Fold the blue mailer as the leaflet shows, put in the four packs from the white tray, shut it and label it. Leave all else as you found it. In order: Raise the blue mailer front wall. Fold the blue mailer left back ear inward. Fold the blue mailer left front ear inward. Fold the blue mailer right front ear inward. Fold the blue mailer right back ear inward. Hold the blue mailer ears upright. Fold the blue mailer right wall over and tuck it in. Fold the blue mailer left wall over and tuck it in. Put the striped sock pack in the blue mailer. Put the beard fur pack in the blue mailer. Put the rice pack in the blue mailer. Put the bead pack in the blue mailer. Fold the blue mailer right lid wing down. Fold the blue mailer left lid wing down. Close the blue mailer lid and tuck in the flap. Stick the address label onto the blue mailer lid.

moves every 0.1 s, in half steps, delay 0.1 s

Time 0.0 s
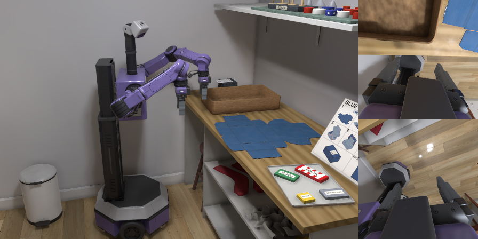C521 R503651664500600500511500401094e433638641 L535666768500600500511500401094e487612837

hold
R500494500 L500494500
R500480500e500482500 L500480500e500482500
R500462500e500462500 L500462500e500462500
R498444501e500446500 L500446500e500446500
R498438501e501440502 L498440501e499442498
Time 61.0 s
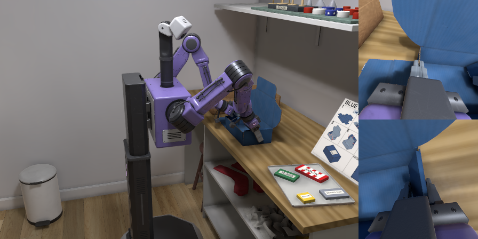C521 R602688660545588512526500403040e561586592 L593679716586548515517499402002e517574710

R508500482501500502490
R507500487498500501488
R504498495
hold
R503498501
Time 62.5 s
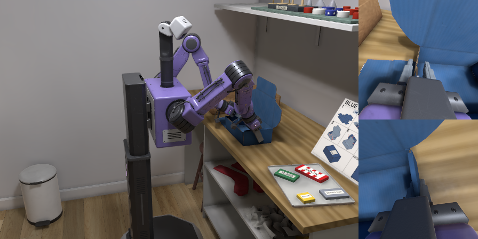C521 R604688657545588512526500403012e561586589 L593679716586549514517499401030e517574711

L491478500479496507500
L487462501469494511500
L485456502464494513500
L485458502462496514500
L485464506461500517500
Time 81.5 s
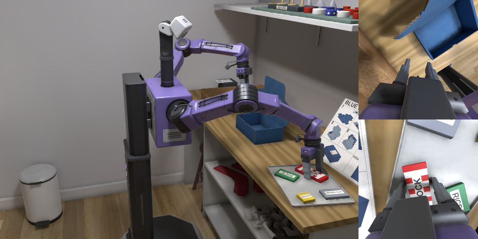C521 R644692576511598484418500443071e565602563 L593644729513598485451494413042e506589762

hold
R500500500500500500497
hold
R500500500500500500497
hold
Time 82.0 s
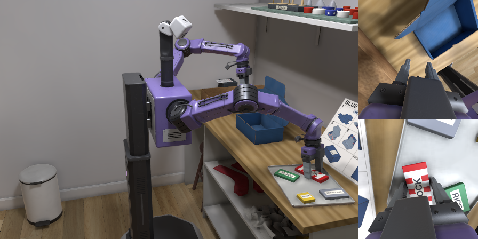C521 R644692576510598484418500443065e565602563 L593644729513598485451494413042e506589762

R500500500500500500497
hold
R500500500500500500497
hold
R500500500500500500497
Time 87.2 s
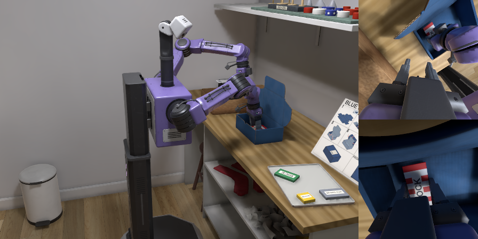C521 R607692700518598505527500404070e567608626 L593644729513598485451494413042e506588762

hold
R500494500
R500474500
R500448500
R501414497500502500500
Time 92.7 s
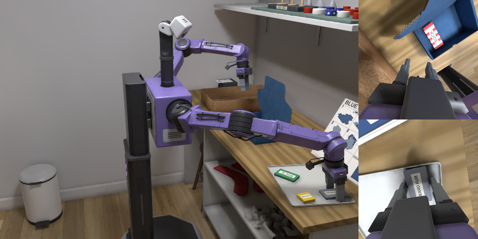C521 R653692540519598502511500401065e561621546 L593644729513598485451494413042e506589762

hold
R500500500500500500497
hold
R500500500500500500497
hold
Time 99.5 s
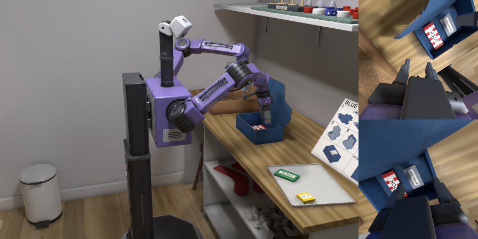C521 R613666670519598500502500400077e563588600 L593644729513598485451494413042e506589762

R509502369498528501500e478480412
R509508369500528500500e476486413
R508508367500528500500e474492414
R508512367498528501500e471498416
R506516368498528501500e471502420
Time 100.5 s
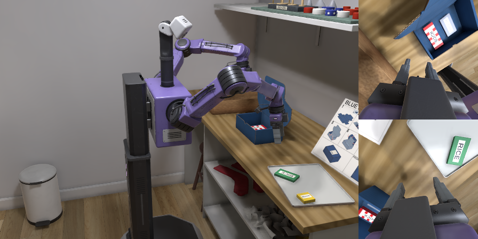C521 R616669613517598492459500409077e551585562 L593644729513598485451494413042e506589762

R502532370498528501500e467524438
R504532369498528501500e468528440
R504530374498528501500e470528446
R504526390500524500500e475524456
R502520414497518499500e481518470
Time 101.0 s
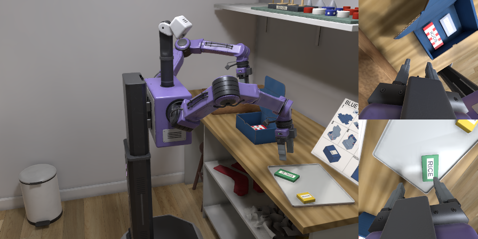C521 R617676584514598489441500420077e544591548 L593644729513598485451494413042e506589762

R501512449497512499500
hold
R502502495
hold
hold
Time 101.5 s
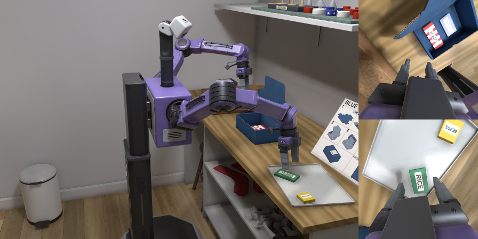C521 R618678573514598487434500425077e542593544 L593644729513598485451494413042e506589762

hold
hold
R498512501
R498528501
R497548502
R497560502e520520498
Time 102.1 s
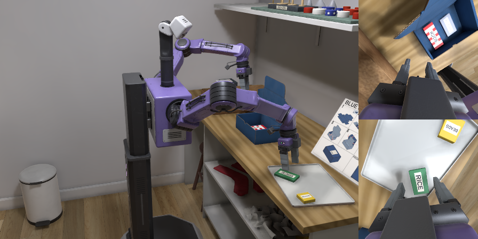C521 R618680573514598487434499425077e542593544 L593644729513598485451494413042e506589762

R497558504
R497546504
R498526501
R498512501
hold
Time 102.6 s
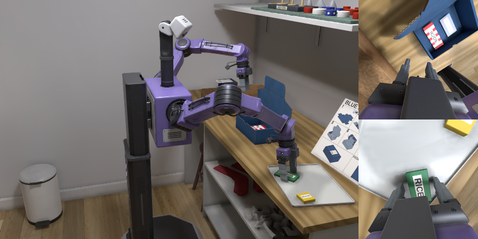C521 R617692574513598487434499425077e546597544 L593644729513598486451494413042e506588762

R500500500500500500497
hold
R500500500500500500497
R500500500500500500497
R500500500500500500497
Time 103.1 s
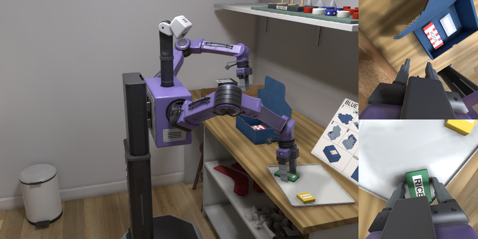C521 R617692574514598487434499425073e546597544 L593644729513598485451494413042e506589762

R500500500500500500497
R500500500500500500497
R500500500500500500497
R500500500500500500497
R500500500500500500497
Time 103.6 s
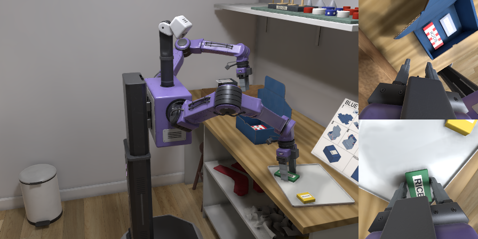C521 R617692574514598487433499425065e547597544 L593644729513598485451494413042e506589762

R500500500500500500497
R500500500500500500497
R498500501500500500497
R498500501500500500497
R500500500500500500497
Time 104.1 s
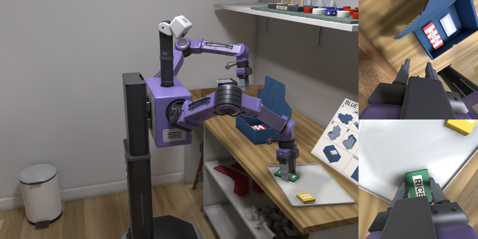C521 R617692574514598487433499425058e547597544 L593644729513598485451494413042e506589762

R499500498500500500497
hold
R500498500500500500497
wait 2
R500500500
hold
R500496500
R500476500
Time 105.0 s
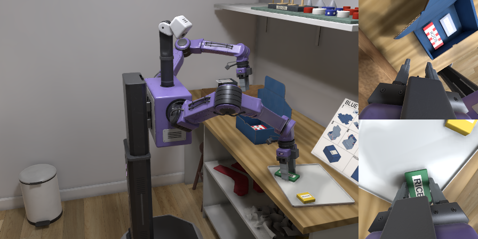C521 R617692574514598487433499425054e547597545 L593644729513598485451494413042e506589762

R497450504500498500500e481488495
R498426524500494500500e479478503
R497416552500488500500e486470515
R497428584500480500500e503464533
R497448609500476500500e518466545
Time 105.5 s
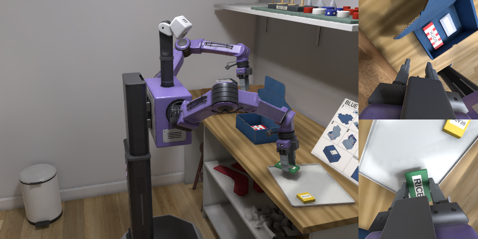C521 R617681577514598488436500423054e543593545 L593644729513598486451494413042e506589762

R497464621500472500500e528470553
R497470626500472500500e532474557
R495470625501470502500e532478560
R496470626503470501500e531480563
R496470626503470501500e528482567
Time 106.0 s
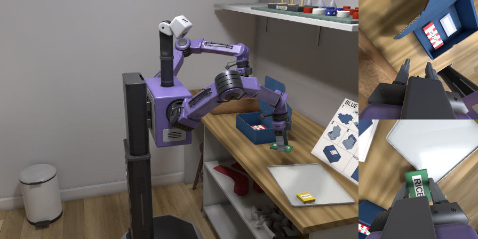C521 R616671603516598490453499412054e549586557 L593644729513598486451494413042e506588762

R496472626502472499500e529486568
R494478627502472499500e530490573
R491486627502472499500e531496575
R488494629502470499500e530500577
R486500630500470500500e531506579
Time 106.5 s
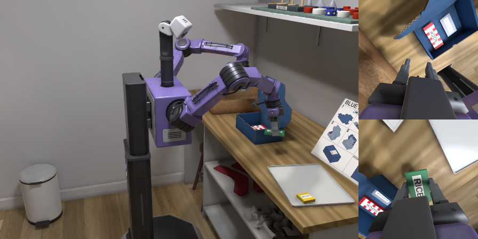C521 R615666631518598494474499403054e555583573 L593644729513598486451494413042e506589762

R486502630500470500500
R485504628503472501500
R485506628503472501500e523518586
R485506628502472499500e521524587
R486506630502470499500e518530589
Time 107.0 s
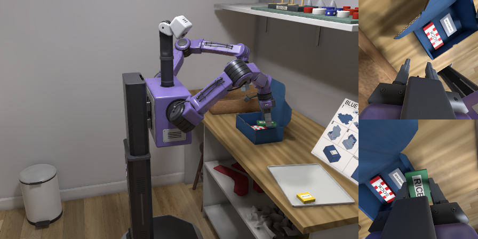C521 R611666660518598498496499400054e561585592 L593644729513598486451494413042e506589762

R486504630502470499500e514534591
R486504630502470499500e510540591
R486504625502472499500
R488506608502476499500
R493504585502482499500
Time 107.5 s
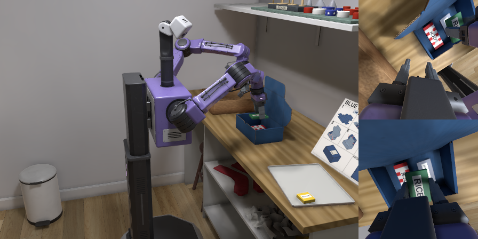C521 R607667689518598502519499402054e564593613 L593644729513598486451494413042e506589762

R496502550502488499500
hold
hold
hold
hold
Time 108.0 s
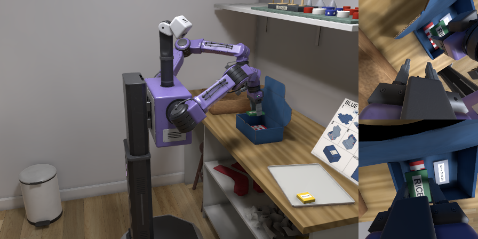C521 R606668700518598505528499404054e563597622 L593644729513598485451494413042e506589762

hold
hold
R502522499
R502546499
R500580500e517534509
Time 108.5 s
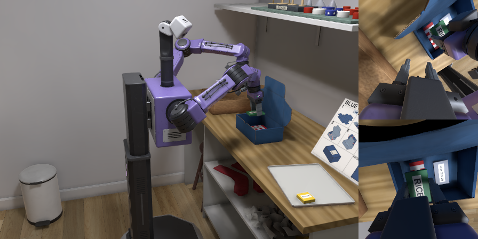C521 R606669700518598505528500404054e563597622 L593644729513598485451494413042e506589762

R501596502e518542511
R501590502e516540512
R500566500e509528508
R498534501
R499514498500500500517
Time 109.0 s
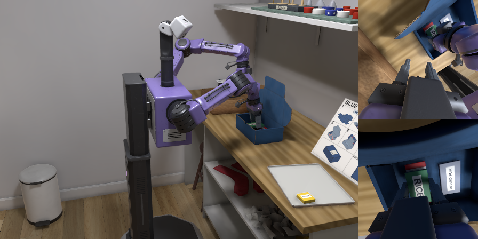C521 R607687700518598505528500404054e566605624 L593644729513598485451494413042e506589762

hold
hold
R500498500
R500492500500502500500
R500472500500506500500
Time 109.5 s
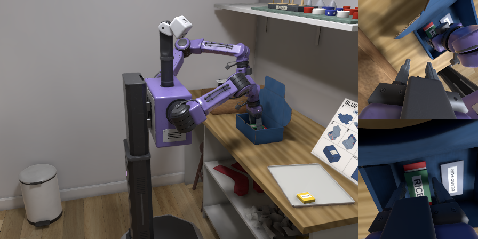C521 R606689700518598505528499404071e566606625 L593644729513598485451494413042e506589762

R499448498500512500500
R501416493500522500500
R502398478500530500500
R506408446500534500500e484440456
R507436411500536500500e491440431
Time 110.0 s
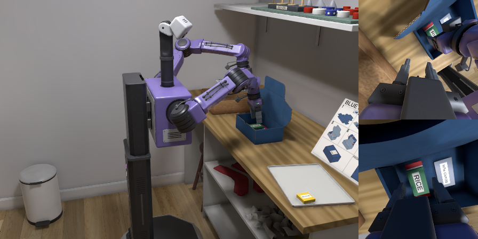C521 R607676699518598503516500401071e563599624 L593644729513598485451494413042e506589762

R510468384500534500500e496446412
R512486371500532500500e492450408
R511496370498530501500e490458409
R511498370498530501500e487466411
R510498371498532501500e485472412
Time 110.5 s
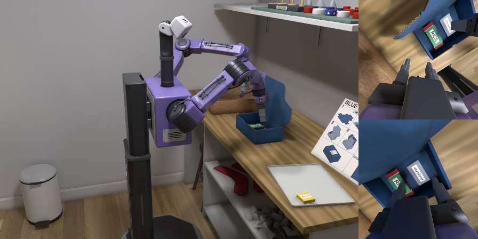C521 R609667675519598498490500400071e561587606 L593644729513598485451494413042e506589762

R511498370498532501500e481476414
R511498370498532501500e478480416
R511500370498530501500e476484417
R511502370498530501500e473488419
R511502370498530501500e472492422
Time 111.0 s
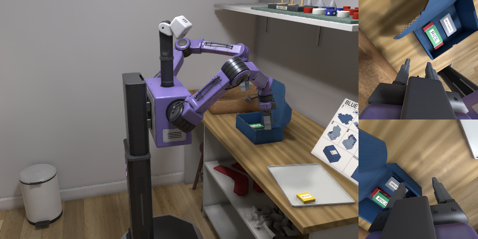C521 R612666647518598494467500406071e557581586 L593644729513598485451494413042e506589762

R511506370498530501500e471498424
R511508370498532501500e472502426
R511514370498532501500e472506431
R511516370498530501500e473510435
R511518370498530501500e472512438
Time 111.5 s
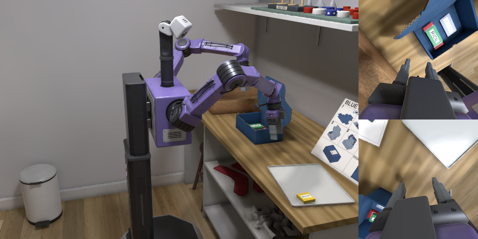C521 R614667618516598490445500416071e551581569 L593644729513598485451494413042e506589762

R512516371498530501500e474514441
R512518371497532499500e474516446
R512518371497530499500e476520449
R512518371499530498500e475522452
R514516370500530500500e479522454
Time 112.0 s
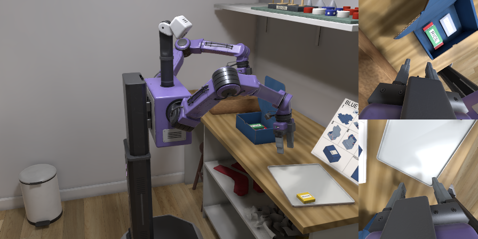C521 R617671589513598486427500431071e545585555 L593644729513598485451494413042e506589762

R511518370498532501500e482522460
R511518370498532501500e487524464
R512518371498530501500e489526467
R512516371497530499500e491526473
R512516371497530499500e495526475
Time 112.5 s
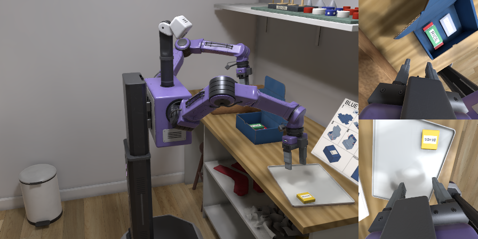C521 R620675561509598484413500451071e541590546 L593644729513598485451494413042e506589762

R510516375497530499500e500526479
R511514393500526500500e505524484
R507512415500520500500e507522487
R506506450
R501502477497504499500
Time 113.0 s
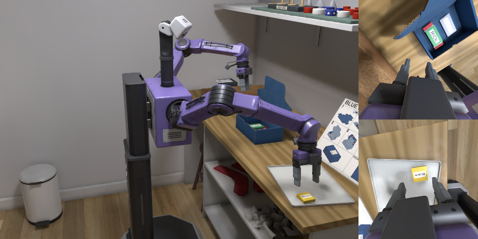C521 R623678535505598483405500470071e541596541 L593644729513598485451494413042e506589762

hold
hold
hold
R501514502500502500500
R500530500
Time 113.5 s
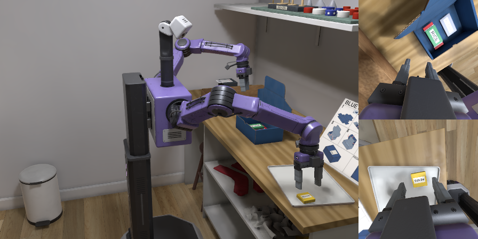C521 R623678532505598482404500472071e541597540 L593644729513598485451494413042e506589762

R498548501
R497558499500502500500e513522495
R497558499e512524493
R497548499500504500500
R498528501500502500500
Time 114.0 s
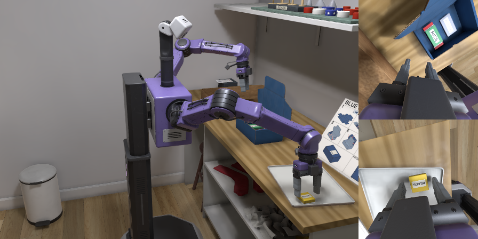C521 R623688532505598482404500473071e544600540 L593644729513598485451494413042e506589762

hold
hold
R500498500500500500497
hold
R500500500
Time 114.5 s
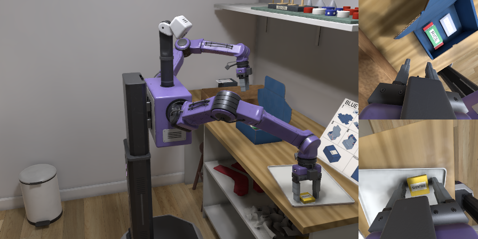C521 R623692532504598482403499474071e545601540 L593644729513598485451494413042e506589762

R500500500500500500497
hold
R500500500500500500497
hold
R500500500500500500497
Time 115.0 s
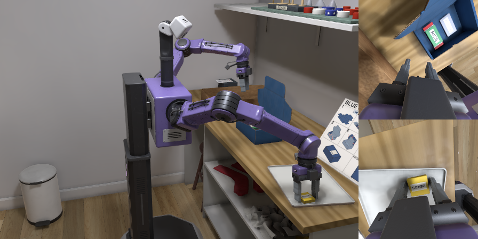C521 R623692532504598482403499474062e545601540 L593644729513598485451494413042e506589762

hold
R498500501500500500497
hold
R500500500500500500497
hold
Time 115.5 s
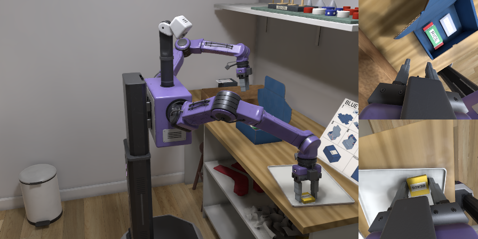C521 R622692532504598482403499474056e545601540 L593644729513598485451494413042e506589762

R500500500500500500497
hold
R500500500500500500497
hold
R500500500500500500497
hold
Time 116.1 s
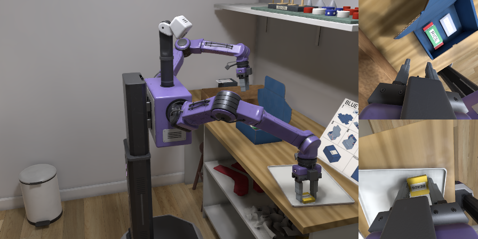C521 R623692532504598482403499474049e545601540 L593644729513598485451494413042e506589762

hold
R500496500
R500474500
R498448505500498500500
R496426530500490500500e475468505
R492422559500482500500e474464508
R491438594500470500500e479464512
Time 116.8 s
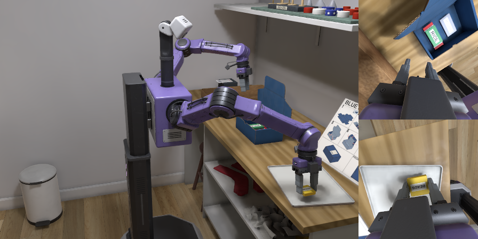C521 R622683535505598482404500471049e543598541 L593644729513598486451494413042e506589762

R490460616500464500500e489466518
R489478628500460500500e498472522
R489482630500458500500e504476523
R488482633501458502500e509478527
R486480634501458502500e514480529
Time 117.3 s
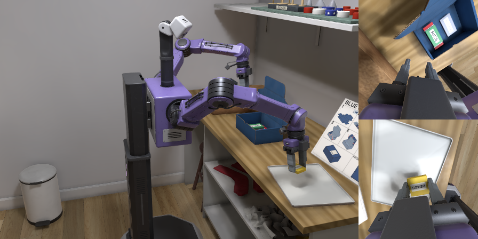C521 R620675561510598484416500445049e540591545 L593644729513598486451494413042e506589762

R488480633501458502500e519480533
R488482633502458499500e521482537
R488482633502458499500e525482541
R488482633502458499500e527484544
R488480633501458502500e530484550
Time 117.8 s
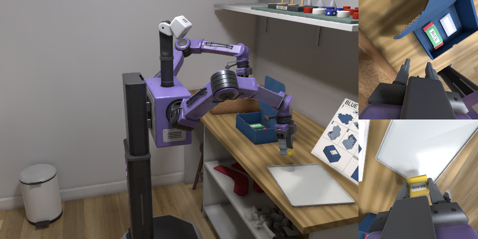C521 R617670591515598487438499421049e544586553 L593644729513598486451494413042e506589762

R489482635501458502500e531488556
R489482635503458501500e533490559
R489484635503458501500e533492562
R491486634503458501500e535496565
R492492636502458499500e538502571
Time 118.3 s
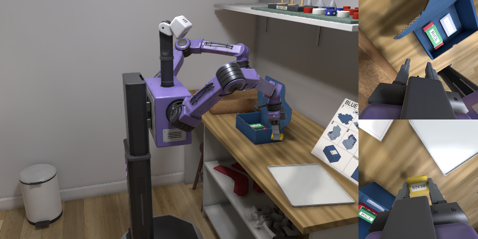C521 R614666621517598493467499406049e550582565 L593644729513598486451494413042e506589762

R493498637502458499500e540506574
R494504639502458499500e542512578
R495508638503458501500e540518583
R497510637503458501500e537524585
R496508635503458501500e533528587
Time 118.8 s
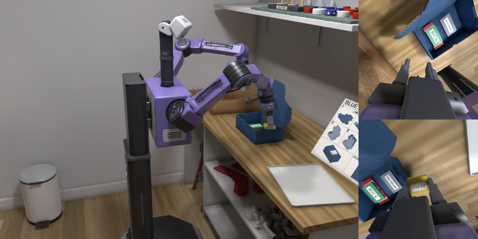C521 R612666651519598498499499400049e559584583 L593644729513598486451494413042e506588762

R495508634502460499500e530532586
R496506615502466499500
R497506592502472499500
R501502555
R500502525503492501500
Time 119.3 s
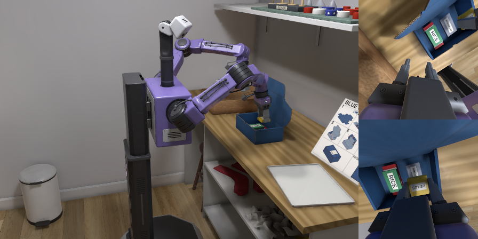C521 R611668676518598503526499403049e565590601 L593644729513598485451494413042e506588762

hold
hold
hold
R500522500500500500490 L505492502501508502508
R500548500500500500490 L512484500503516501500
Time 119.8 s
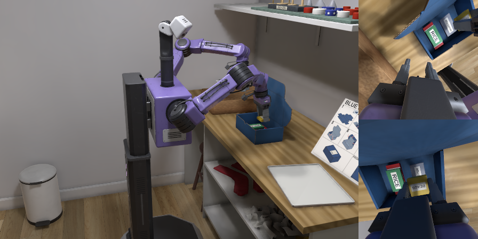C521 R611668678518598505527500404049e565591603 L593644729513598485451494413044e506589762

R502582499500500500490e519530510 L521474500503528501500
R502598499e523538512 L528470500505536502500
R501592497e520538512 L533470502505540502500
R498568501e513528511 L536476503505540502500
R500536500 L539482503505540502500
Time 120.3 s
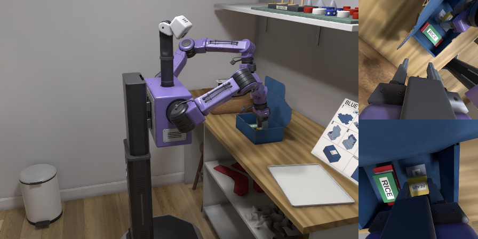C521 R611686678518598505527500404048e569597606 L599638729509599486432496427050e512589758

R498512501500500500519 L542486506504542500500
L545494507507542501500
R500496500500498500500 L548498507506540499500
R502482499500490500500 L548500507507540501500
R502466499500482500500 L546500508504540500500
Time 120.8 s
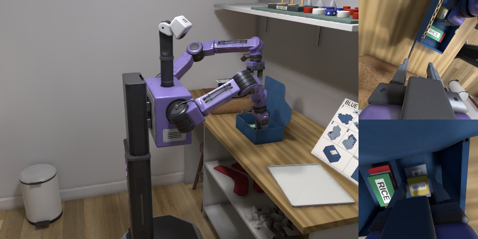C521 R611689678518598505528500404067e570599606 L609636731504599488412497452050e523593751

R500444500498470501500 L540500505504534500500
R499430498498462501500 L530500504504526500500
R499418498498456501500e499490466 L519500501503516501500
R500418496498456501500
R504422491497454502500
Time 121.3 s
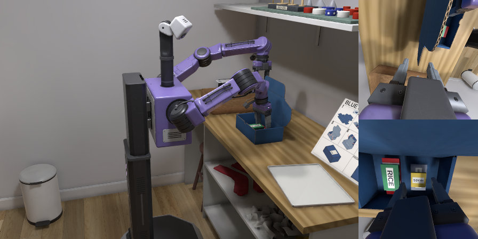C521 R611675678516598508552499415067e569596601 L616636732500600490404497472050e533598742

R507426484497456502484
R512432473497454502500
R515436462499456503500
R519440452499456503500e504508454
R522442449497456504500
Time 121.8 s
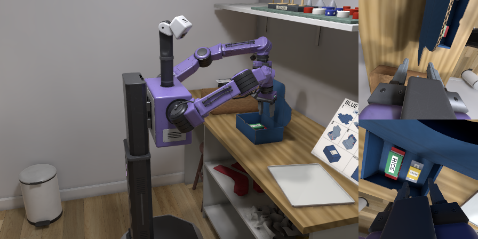C521 R613659672511599511578499438051e569595593 L616636732500600490404498473050e534599741

R524444445497454502500
R522444446497454502500
R521444444498456501500
R521444444498456501500
R526446449498456501500
